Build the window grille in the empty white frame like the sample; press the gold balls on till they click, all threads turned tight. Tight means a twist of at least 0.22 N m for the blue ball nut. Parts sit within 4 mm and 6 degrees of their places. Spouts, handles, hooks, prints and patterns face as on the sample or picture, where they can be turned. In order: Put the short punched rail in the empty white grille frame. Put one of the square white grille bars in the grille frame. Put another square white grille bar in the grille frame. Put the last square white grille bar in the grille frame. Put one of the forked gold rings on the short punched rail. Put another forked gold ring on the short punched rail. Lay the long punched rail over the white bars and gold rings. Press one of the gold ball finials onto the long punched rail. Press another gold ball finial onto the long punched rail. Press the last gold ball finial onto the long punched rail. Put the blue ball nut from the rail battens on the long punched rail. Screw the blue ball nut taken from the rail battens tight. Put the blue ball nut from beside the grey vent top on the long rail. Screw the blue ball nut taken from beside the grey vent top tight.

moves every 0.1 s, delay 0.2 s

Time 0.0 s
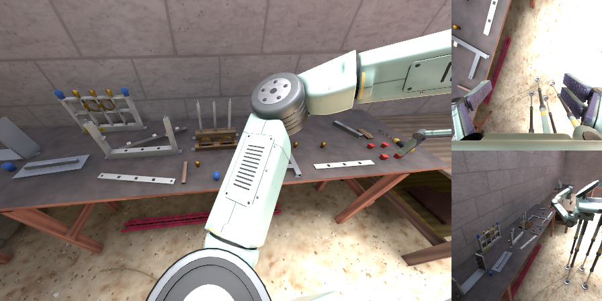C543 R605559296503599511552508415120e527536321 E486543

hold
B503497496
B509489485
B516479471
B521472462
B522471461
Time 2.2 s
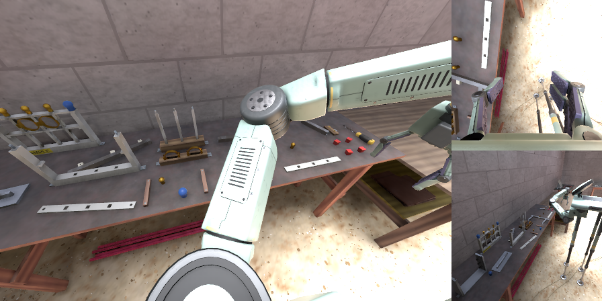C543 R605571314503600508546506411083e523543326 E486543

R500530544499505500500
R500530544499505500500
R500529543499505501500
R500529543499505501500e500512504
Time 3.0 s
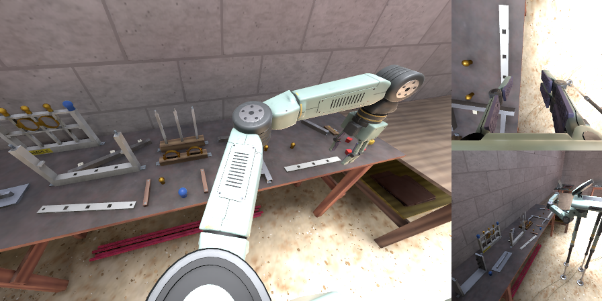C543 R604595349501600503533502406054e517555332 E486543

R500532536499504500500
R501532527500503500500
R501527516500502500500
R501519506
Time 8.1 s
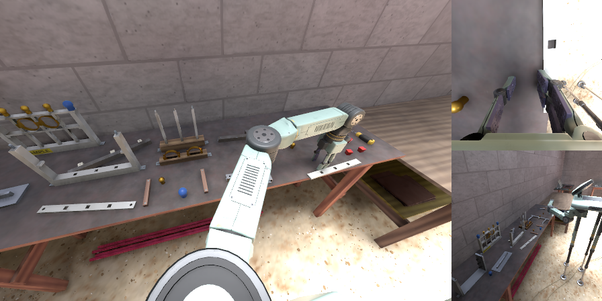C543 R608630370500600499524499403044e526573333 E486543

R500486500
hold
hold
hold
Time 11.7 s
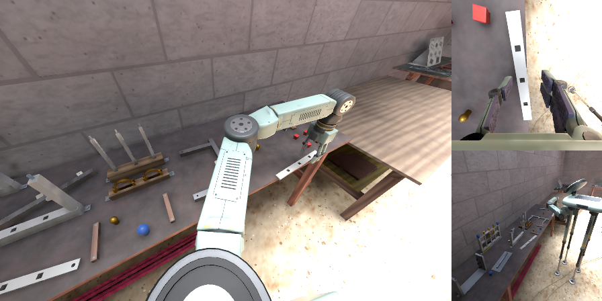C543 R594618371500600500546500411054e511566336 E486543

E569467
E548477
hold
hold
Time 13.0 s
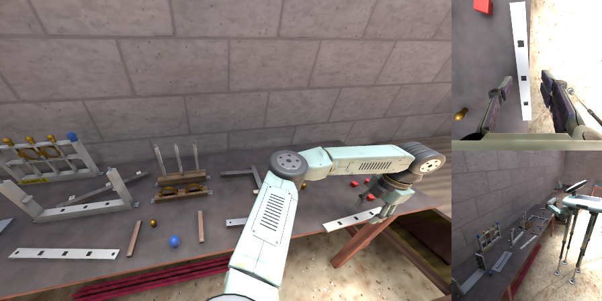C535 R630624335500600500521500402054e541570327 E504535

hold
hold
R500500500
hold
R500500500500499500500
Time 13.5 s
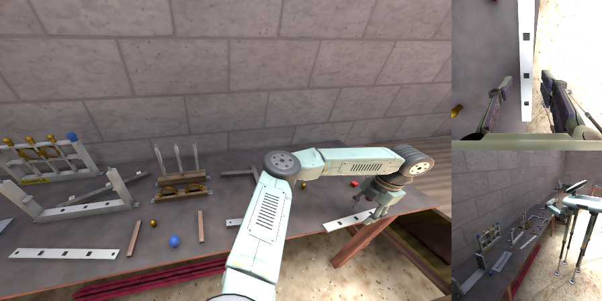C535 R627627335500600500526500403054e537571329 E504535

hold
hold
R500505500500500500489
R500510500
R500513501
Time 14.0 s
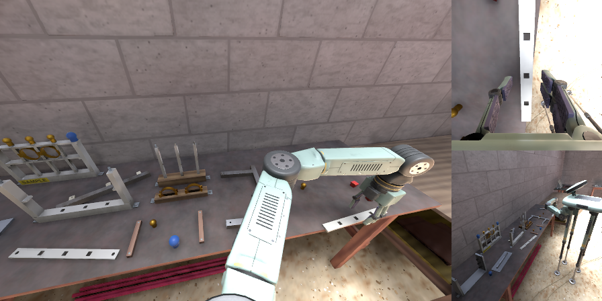C535 R627627335500600500527500404054e537571329 E504535

R500513501500500500484
R500512500
R500510499
R500506500
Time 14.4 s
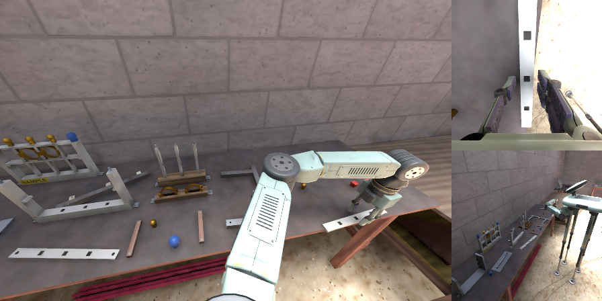C535 R627632336500600500527500404038e537574329 E504535

R500502500
hold
R500500500500500500466
hold
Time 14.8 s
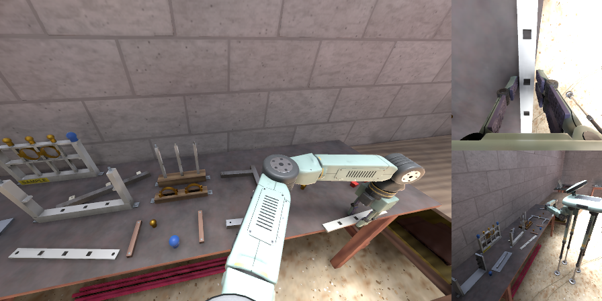C535 R627635336500600500527500404034e537575329 E504535

hold
hold
hold
hold
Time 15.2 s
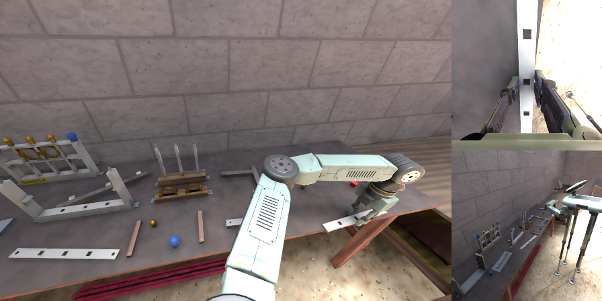C535 R627635336500600500527500404028e537575329 E504535

hold
hold
R500499500500500500500
hold
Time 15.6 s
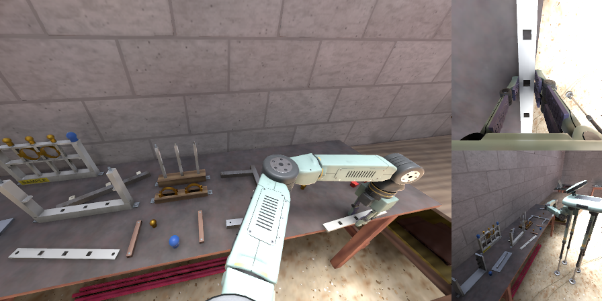C535 R627635336500600500527500404028e537575330 E504535

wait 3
R500498500
hold
hold
R500490500
R500481500
R500470499
R500464499
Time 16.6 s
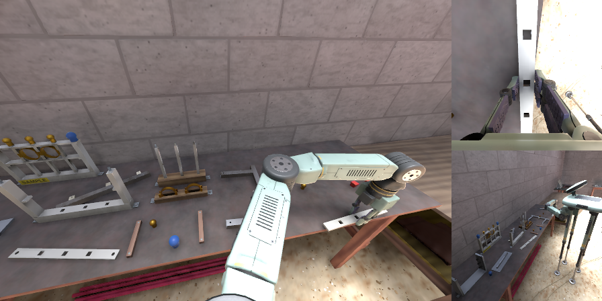C535 R627632336500600500527500404028e537575329 E504535

R500468500
R500478500
R500489500
R500496500
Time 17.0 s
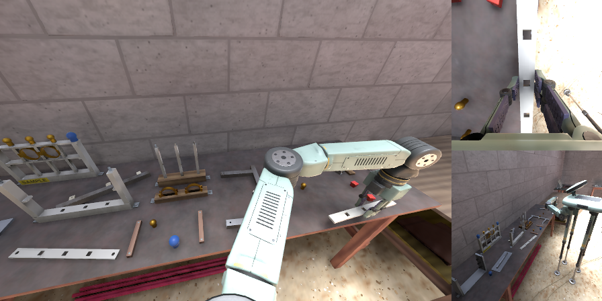C535 R627619336500600500527500404028e538568328 E504535

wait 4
R500500500
hold
hold
hold
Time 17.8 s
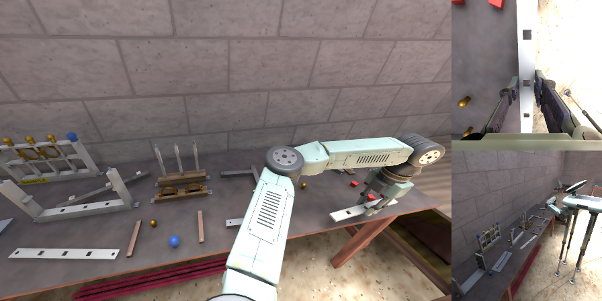C535 R627618336500600500527500404028e538567328 E504535

B500502501
B499506505
R499498500 B498513511
B497521516
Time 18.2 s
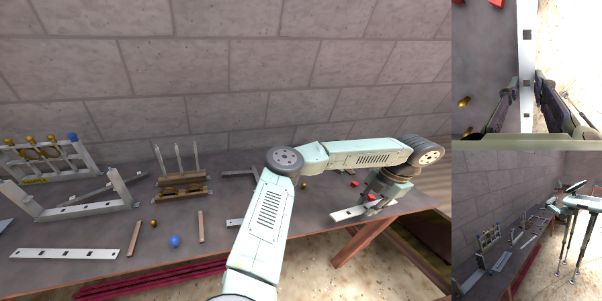C535 R627618336500600500527500404028e538567328 E504535

B496528520
B495532524
B495535527
B494538529
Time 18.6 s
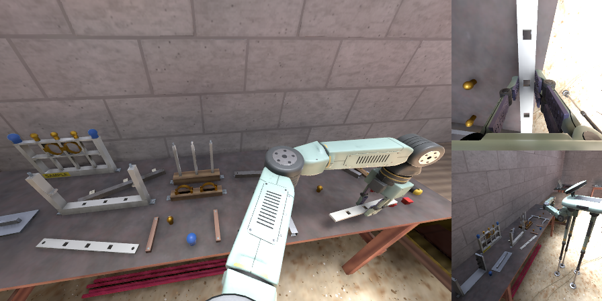C535 R627618336500600500527500404028e541567328 E504535

B494540530
B494539529
B494537528
B495535527
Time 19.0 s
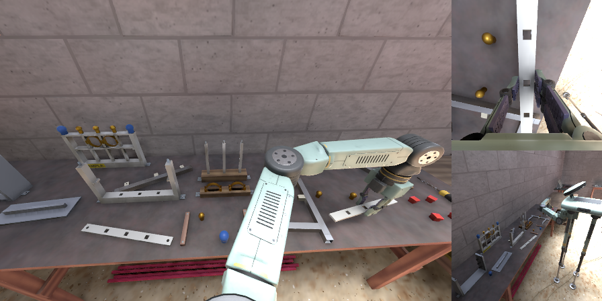C535 R627618336500600500527500404028e538567328 E504535

B496530523
B496525519
B497519515
B498512509
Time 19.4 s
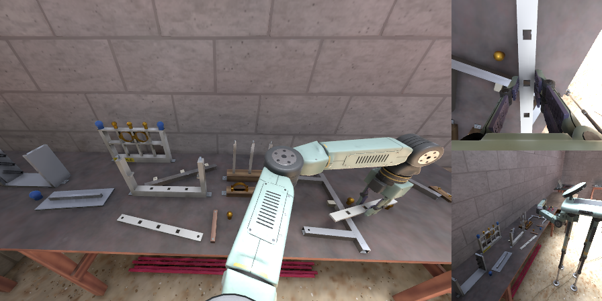C535 R627618336500600500527500404028e540567328 E504535

B500505504
hold
hold
hold
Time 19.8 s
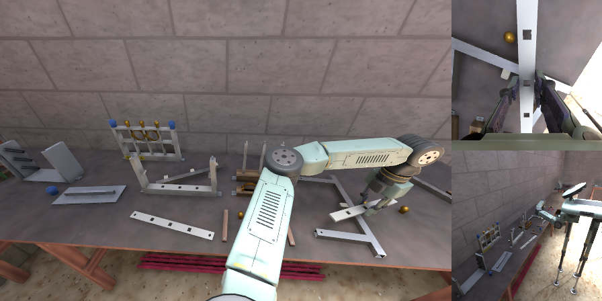C535 R627618336500600500527500404028e538567328 E504535

hold
hold
R491498500
R480497500500501500500
R466495500500502500500
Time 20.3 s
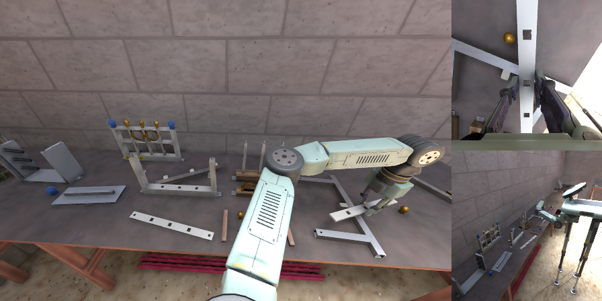C535 R627618336500600500527500404028e538567328 E504535

R454493500500502500500
R448492500499503500500
R445493500499503501500
R444493499499503501500
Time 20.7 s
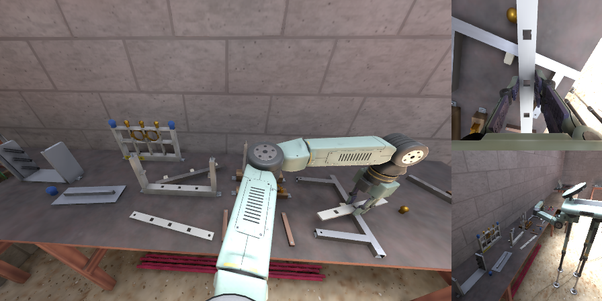C535 R614617335501600501525500403028e524566333 E504535

R444493499500503501500
R444493500500503501500
R445493500499502501500e448503496
R444493500499502501500
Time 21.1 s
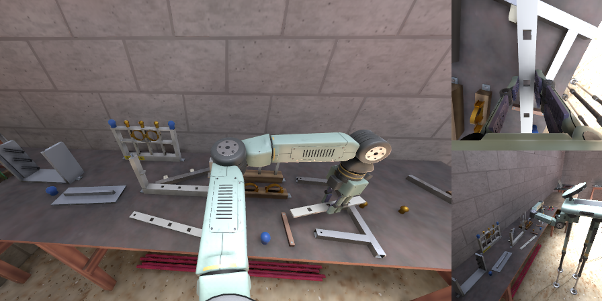C535 R593615335501600500521500402028e500564335 E504535

R444493500499503501500
R444493500499503501500
R445493500499503500500e446489477
R446494500500503500500e448488473
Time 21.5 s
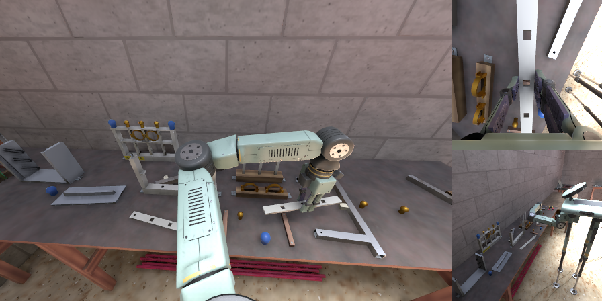C535 R566612335500600500516500401028e477566332 E504535

R445493500500502501500e451497472
R445493500499502501500e452494467
R444493500499503500500e453490461
R445492500500503500500e456496460
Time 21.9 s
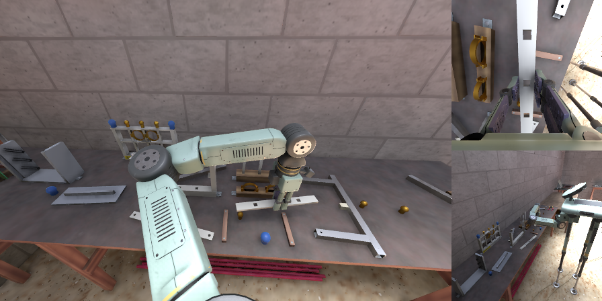C535 R543610334501600500512500401028e454563321 E504535

R445493500500503501500e461502461
R446494501e465494456
R445494503500502501500e468494454
R445493505500503500500e474492454
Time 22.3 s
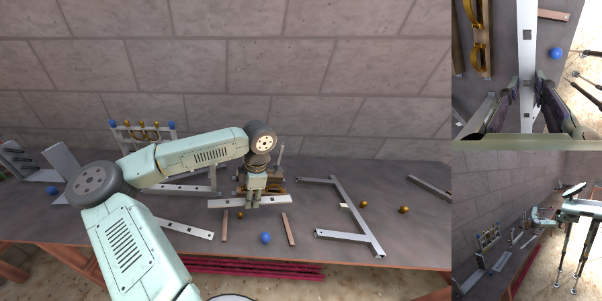C535 R522607334501600500508500400028e435562303 E504535

R446493508500503500500e479491456
R446493510500502501500e483498463
R446493511500502501500e488495467
R448493514500503500500e492490471
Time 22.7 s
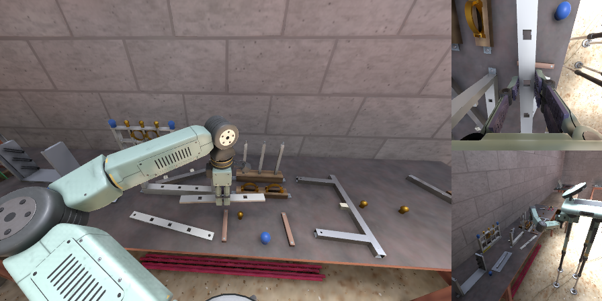C535 R495605336501600500503500400028e423559283 E504535

R448493516500503500500e494496478
R448493518500502501500e495503486
R449494520500502501500e497502492
R454494522500502501500e502488495
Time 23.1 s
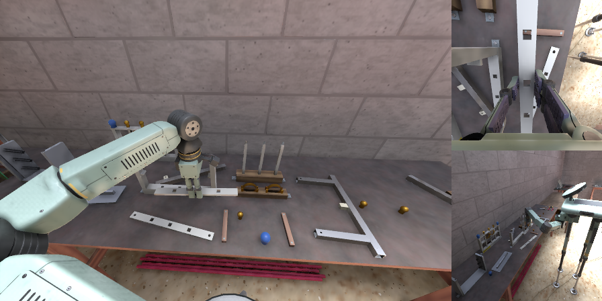C535 R472602342502600499499499400028e418558270 E504535

R460495523500502501500e504487500
R476496522e504495509
R491498519e504499513
R499498512e503499509
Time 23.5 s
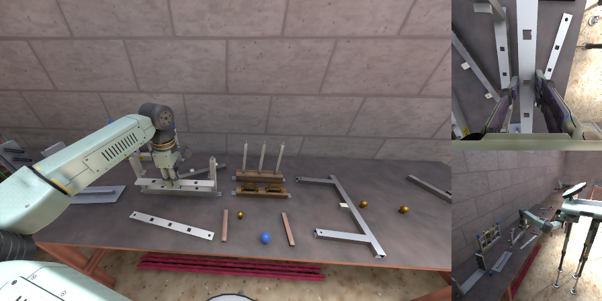C535 R451600350501600498495498400028e418556268 E504535

Re501500503
R501498500501500500500
R501499500
hold
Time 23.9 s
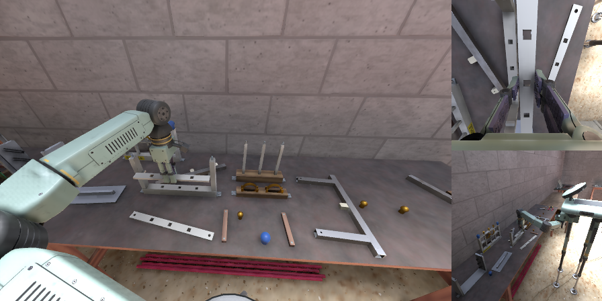C535 R449600355500600499495499400028e419556272 E504535

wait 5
R501498500
hold
hold
hold
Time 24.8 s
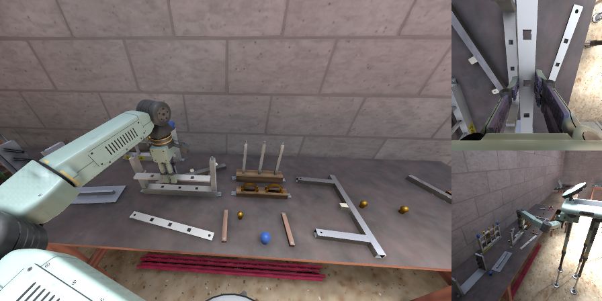C535 R449600356501600499495499400028e419556272 E504535

R500500507
R500501514
R499503519
R498504521
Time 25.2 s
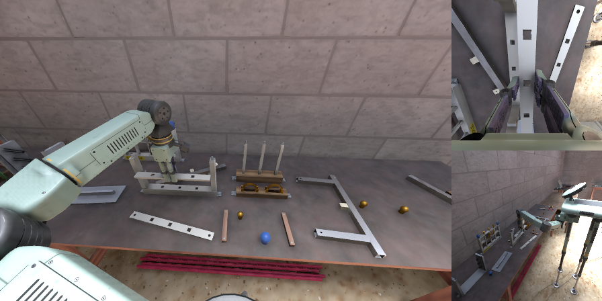C535 R449600358501600499495499400028e420556273 E504535

R499504520501499500500
R499505518
R499506512
R499506507
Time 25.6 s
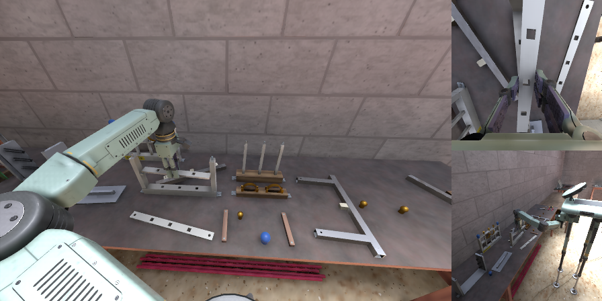C535 R449602365501600498490498400031e422558281 E504535

hold
R500504504
hold
hold
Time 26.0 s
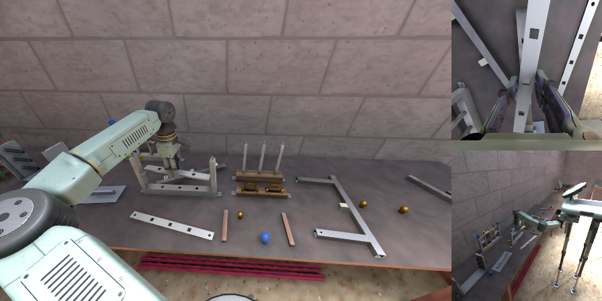C534 R448604367501600498490498400032e423558283 E504535

R500498500
R500495497
R500492494
R500491491
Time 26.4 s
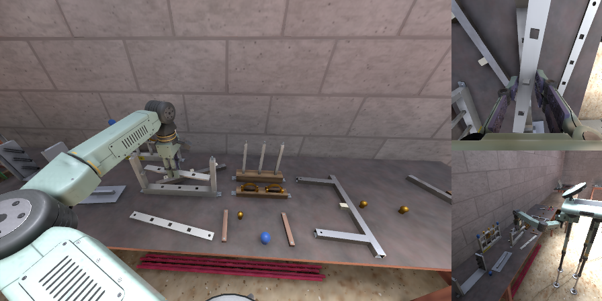C535 R448604366501600499491499400032e422558282 E504535

R500493489
R500496487
R499496486
R499497488
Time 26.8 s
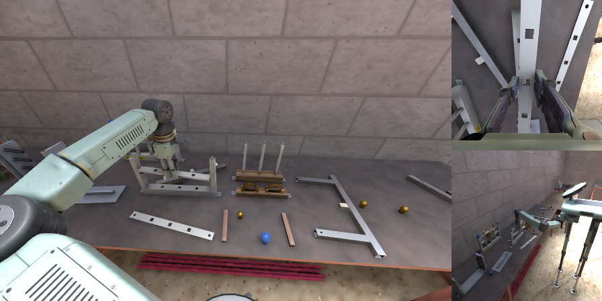C535 R448602362500600499493499400029e421557278 E504535

R500498493
hold
R500498499
hold
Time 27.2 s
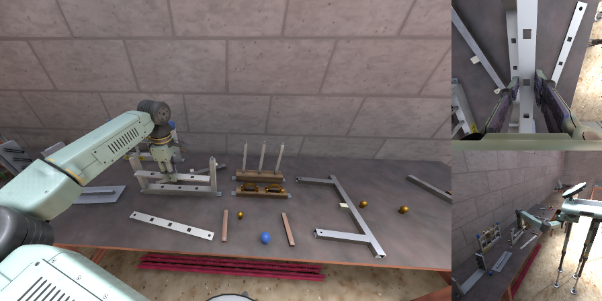C535 R448601358501600499495500400028e420557274 E504535

hold
R500499500
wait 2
R499499503500500498500
R498500507500499496500
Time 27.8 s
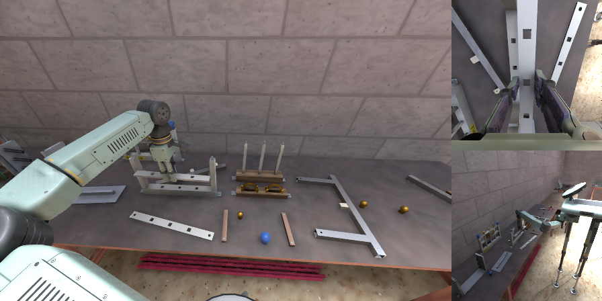C535 R448601358501600499495499400028e420557274 E504535

R499501512
R501502516500500499500
R502503517
R501505515
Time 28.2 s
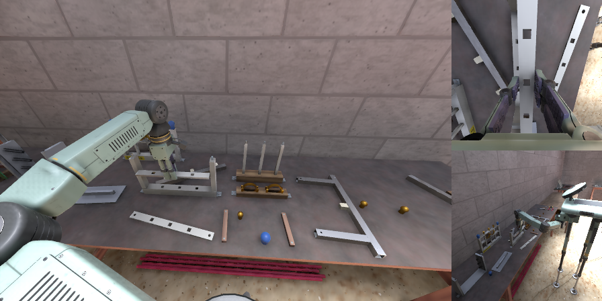C535 R447601362505600499496499400028e420558276 E504535

R500505509
R500504504
R500502501
hold
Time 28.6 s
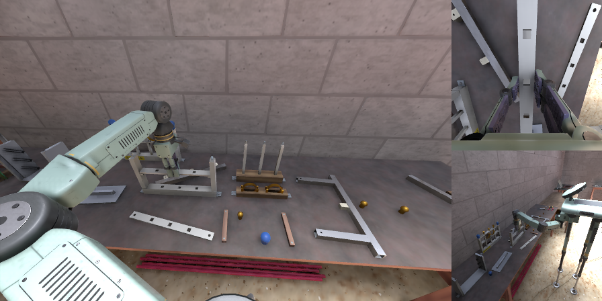C535 R448604367505600499495499400028e422559282 E504535

hold
R500500499500500500514
hold
hold
hold
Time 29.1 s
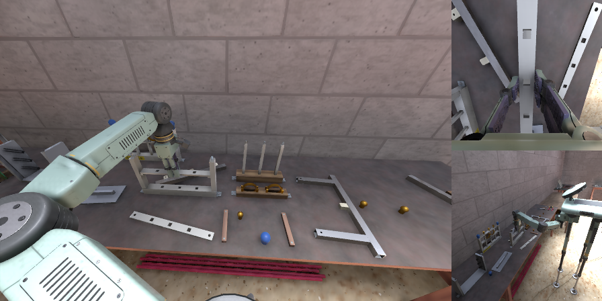C535 R448605367505600499495500400029e422560282 E504535

hold
hold
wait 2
R500492500
R502483501500501501500
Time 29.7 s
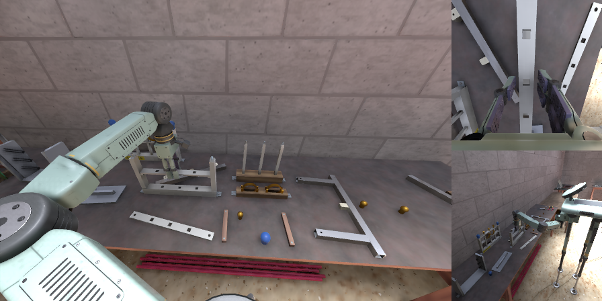C535 R448605367505600499495500400042e422560282 E504535

R508476504501505502500
R515475507503509503500
R521478510505513504500
R525482512505516504500
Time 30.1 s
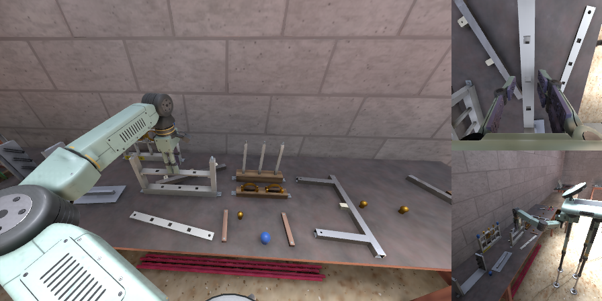C535 R449598368504600500492500400042e423557283 E504535

R527484513505517505500
R527484513506517505500
R526485512506517505500
R526485512506517505500
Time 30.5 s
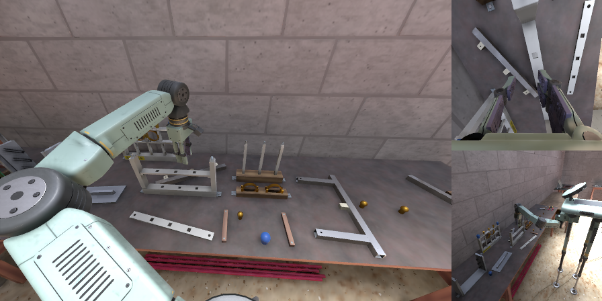C535 R461589373497600508467506406042e428552288 E504535

R527486511506517505500
R527488510506517504500
R527490508506516504500
R528491508506517505500
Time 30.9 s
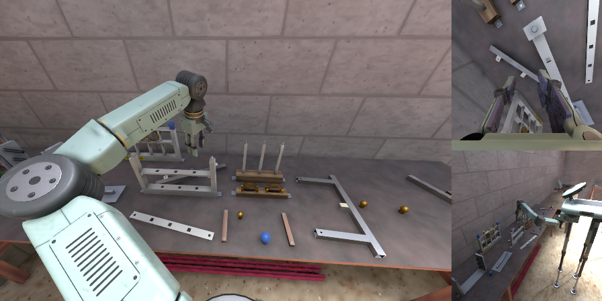C535 R471583378493598517446510417042e432548292 E504535

R527494506505517505500
R527497504505517505500
R528499503506516504500
R529501501506516504500
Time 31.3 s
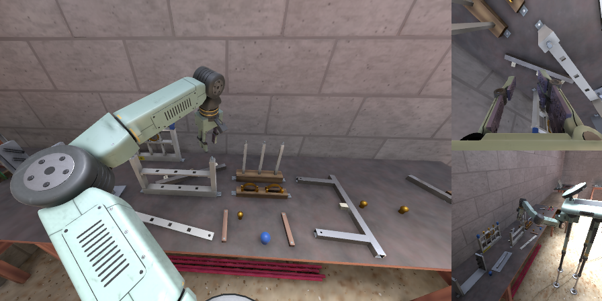C535 R484579382491596528424512437042e435546296 E504535

R529504499506517505500
R529506498506517505500
R529509496505517504500e501514510
R529511495505516504500e501520513
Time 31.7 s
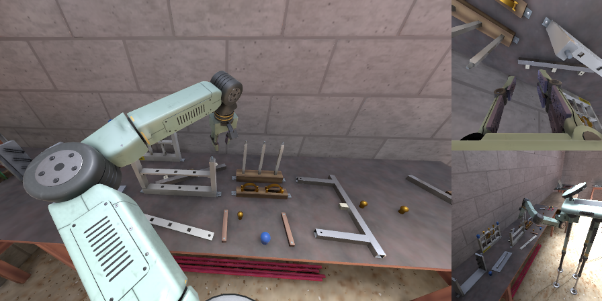C535 R497580382493592539409510459042e437546298 E504535

R530512494506517505500e502514510
R531512494506517505500e503507507
R530512494505517505500e504505507
R528513495505516504500e504506507
